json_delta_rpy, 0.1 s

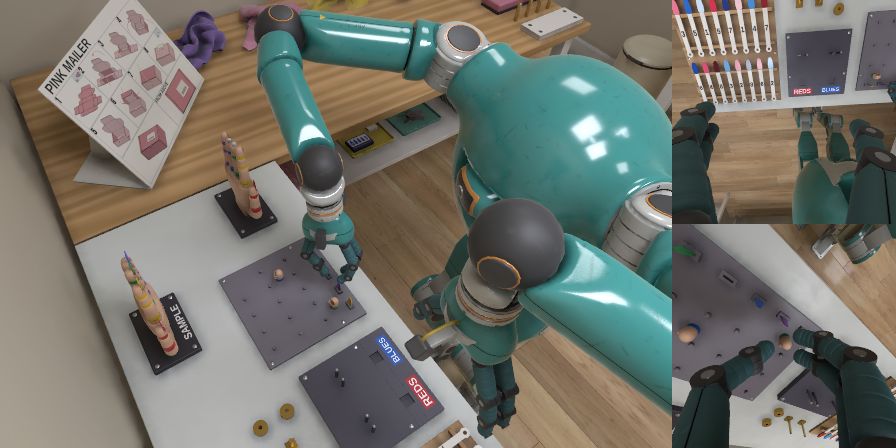R 418 -51 74, -1 19 -98, -75 65 14, 18, tips 0 -18 146, 12 17 146, -12 17 147. L 411 255 301, 0 0 -100, 0 -100 0, 126, tips 0 75 145, 12 -74 147, -12 -74 147. Base. Camera 641 397 851, -28 -55 -79, -90 44 1

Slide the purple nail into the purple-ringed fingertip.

{"right": {"position": {"x": -0.2, "y": 1.3, "z": -5.3}, "rotation": {"roll": 0.1, "pitch": 0.0, "yaw": -0.9}}}
